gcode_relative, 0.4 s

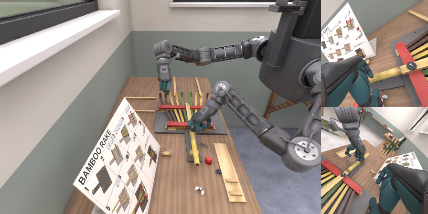R 622 -50 181, 0 0 -100, 9 100 0, 25, tips 16 19 106, 16 75 108, 6 43 74, -10 40 66. L 493 140 66, -7 5 -100, -98 -16 6, 19, tips 17 -23 107, 17 -71 108, 6 -43 74, -10 -40 66. Base. Camera 771 818 650, -11 -84 -54, -99 14 0

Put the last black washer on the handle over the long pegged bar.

T1 G91 G1 X0.0 Y0.0 Z0.0 A0.0 B0.0 C0.0 S24.8
T2 G91 G1 X-15.1 Y103.9 Z-3.3 A5.8 B5.9 C20.0 S19.2
